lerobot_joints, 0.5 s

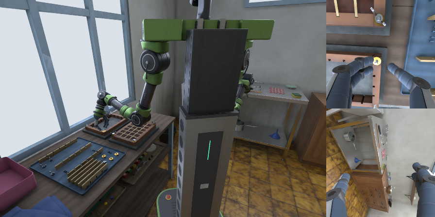R joints 48 2 131 0 -99 0, 432 -609 306, 65 -71 -28, 19 -21 96, 126, tips 0 -75 146, 12 74 147, -12 74 147. L joints 48 14 96 -40 -108 -100, 342 600 99, 2 -3 -100, -78 63 -4, 29, tips 0 23 145, 12 -22 147, -12 -22 147. Torso joints 620. Base. Camera -791 317 721, 91 -14 -40, -15 -99 -1
{"right_j1.pos": 48.1, "right_j2.pos": 2.4, "right_j3.pos": 131.0, "right_j4.pos": 0.3, "right_j5.pos": -99.4, "right_j6.pos": -0.1, "right_grip.pos": 100, "right_thumb_x.pos": 0.0, "right_thumb_y.pos": -74.9, "right_thumb_z.pos": 145.6, "right_index_x.pos": 11.5, "right_index_y.pos": 73.7, "right_index_z.pos": 146.7, "right_middle_x.pos": -11.5, "right_middle_y.pos": 73.7, "right_middle_z.pos": 146.7, "left_j1.pos": 47.8, "left_j2.pos": 13.8, "left_j3.pos": 95.7, "left_j4.pos": -39.9, "left_j5.pos": -107.6, "left_j6.pos": -100.2, "left_grip.pos": 23, "left_thumb_x.pos": 0.0, "left_thumb_y.pos": 23.5, "left_thumb_z.pos": 145.0, "left_index_x.pos": 11.5, "left_index_y.pos": -22.5, "left_index_z.pos": 146.6, "left_middle_x.pos": -11.5, "left_middle_y.pos": -22.2, "left_middle_z.pos": 146.7, "t1.pos": 619.9, "forward.pos": 0.0, "left.pos": 0.0, "turn_left.pos": 0.0}

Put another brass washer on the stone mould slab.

{"right_j1.pos": 48.1, "right_j2.pos": 2.4, "right_j3.pos": 131.0, "right_j4.pos": 0.3, "right_j5.pos": -99.4, "right_j6.pos": -0.1, "right_grip.pos": 100, "right_thumb_x.pos": 0.0, "right_thumb_y.pos": -74.8, "right_thumb_z.pos": 145.6, "right_index_x.pos": 11.5, "right_index_y.pos": 73.6, "right_index_z.pos": 146.8, "right_middle_x.pos": -11.5, "right_middle_y.pos": 73.6, "right_middle_z.pos": 146.8, "left_j1.pos": 61.3, "left_j2.pos": -1.8, "left_j3.pos": 111.8, "left_j4.pos": -38.4, "left_j5.pos": -97.1, "left_j6.pos": -113.2, "left_grip.pos": 23, "left_thumb_x.pos": 0.0, "left_thumb_y.pos": 23.6, "left_thumb_z.pos": 145.0, "left_index_x.pos": 11.5, "left_index_y.pos": -23.0, "left_index_z.pos": 146.6, "left_middle_x.pos": -11.5, "left_middle_y.pos": -22.0, "left_middle_z.pos": 146.8, "t1.pos": 619.8, "forward.pos": 0.0, "left.pos": -0.1, "turn_left.pos": 0.0}
